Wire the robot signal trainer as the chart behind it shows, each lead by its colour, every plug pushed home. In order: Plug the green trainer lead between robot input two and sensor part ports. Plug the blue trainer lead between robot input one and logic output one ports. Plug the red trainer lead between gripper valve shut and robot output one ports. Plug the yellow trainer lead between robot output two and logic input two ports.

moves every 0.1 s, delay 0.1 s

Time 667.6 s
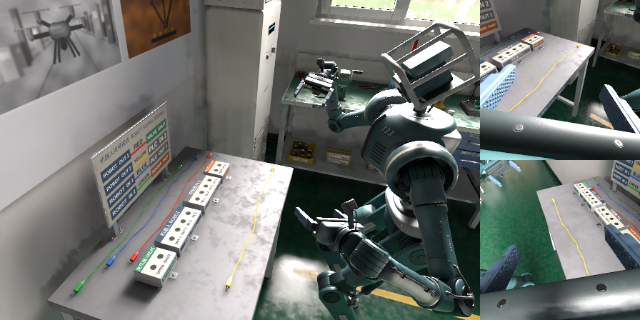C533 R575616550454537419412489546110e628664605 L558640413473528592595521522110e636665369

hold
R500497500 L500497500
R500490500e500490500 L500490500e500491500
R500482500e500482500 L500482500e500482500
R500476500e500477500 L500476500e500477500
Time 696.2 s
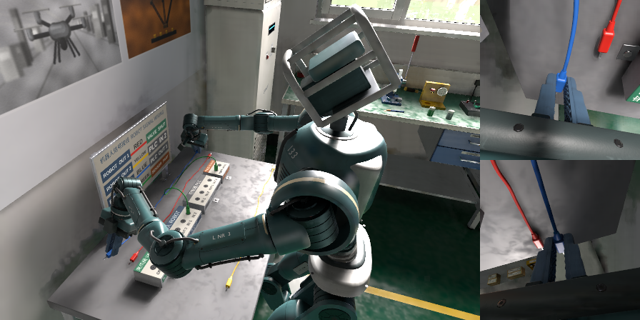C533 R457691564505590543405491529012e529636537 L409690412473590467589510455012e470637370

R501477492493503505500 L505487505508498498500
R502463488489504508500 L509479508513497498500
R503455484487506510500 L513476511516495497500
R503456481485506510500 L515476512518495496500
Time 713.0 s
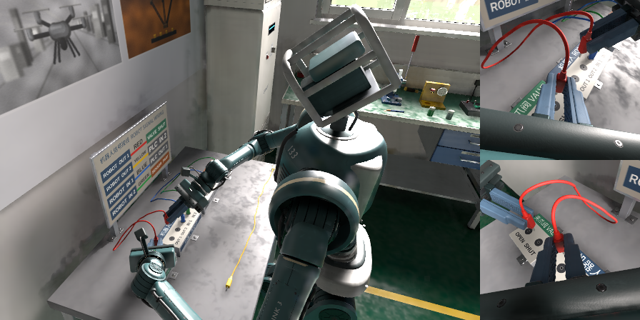C533 R451674431432547444436498577012e531655524 L445677413482541589598500520012e514656317

R503516499496501503500 L500510500
R502508499 L500505501
R501504500
hold
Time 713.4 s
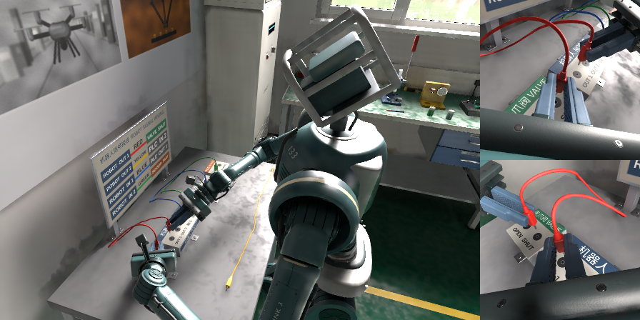C533 R452678431430543443437499577012e534659523 L445680413482541590598500520012e515658318

hold
R501503499 L501503499
R503506498e507509495 L502505499
R504508497499500500500e509512493 L502507499
R503508498e509511494 L502507499
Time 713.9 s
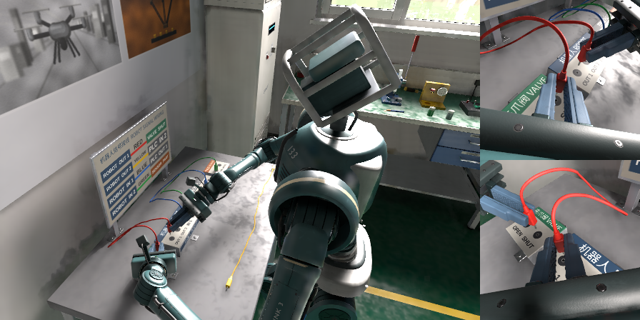C533 R452680430430543443437500577012e537661521 L446681412482541590598500520012e515658318

R502507499e507508495 L502507499
R501506500e506507495 L501505500
R500506500e506507495 L500505501
R500507500e505507495 L500506501
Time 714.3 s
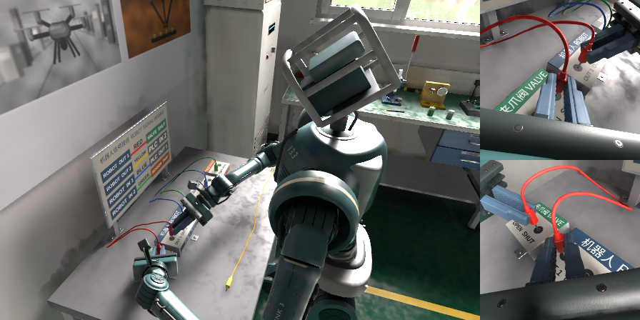C533 R453682430430542442437500577012e539664520 L446684412482541590598500520012e516659318

R500508500e506507495 L500508500
R501510500e506507494 L500509500
R501514499e506507494 L500511500
R501514498e506507494 L500513500
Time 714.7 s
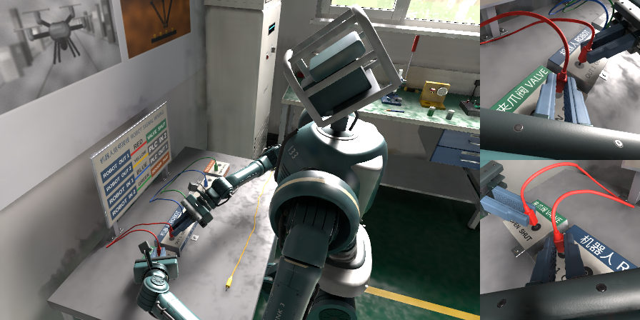C533 R453685430429541443437500578012e542667517 L446687412482540590598500520012e517660319

R501515498e506507493 L500515500
R501518498e505507494 L500517500
Re503504496 L500513500499500499500
hold
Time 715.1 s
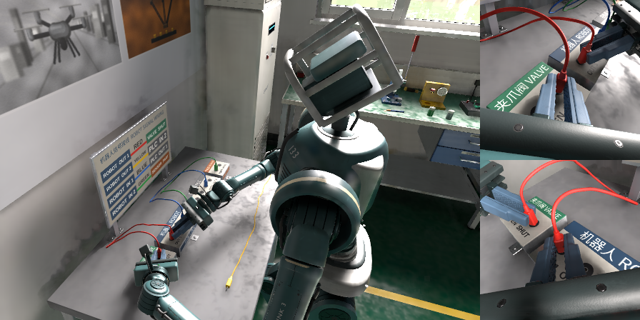C533 R453687430428540443437499578012e544669516 L446688412482539590598501520012e518661320

R501510498 L500510500
R501506498e500502497 L500505500
R501502498 L500501500
R501499498 L500498500
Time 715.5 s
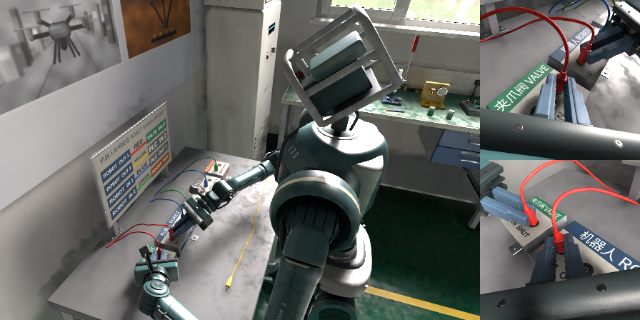C533 R453687430429540443437499578012e545670515 L446688412482539590598500520012e518661320

R501500498 L500499500
R501502498 L500501500
hold
hold
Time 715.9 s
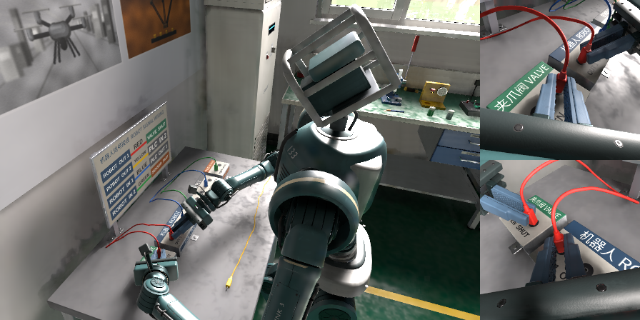C533 R453687430429542443437500578012e544670515 L446688412482540590598500520012e517661320

hold
R501502498500500499514 L500501500500500500514
R501502498500500499508 L500501500500500500508
hold
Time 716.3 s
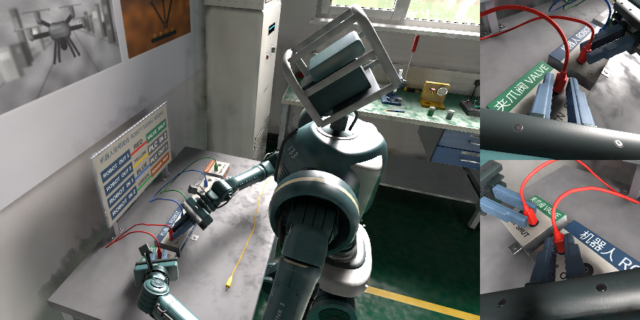C533 R453687430430542443437500578020e544670514 L446688412482540590598500520022e517661320

R500500500
R502499502 L501499497
R506498505 L502498492
R512494510500500500506 L503494485500500500506
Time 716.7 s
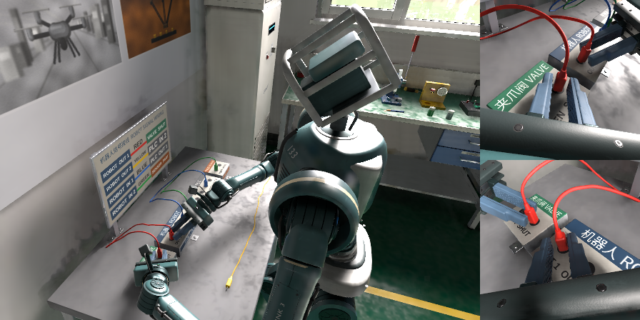C533 R453687430430542443437500578020e545670515 L446688411482540590598500520020e517661319

R517490514 L504490479
R519482516 L505482475
R519472516 L505472474
R516464514 L504465478
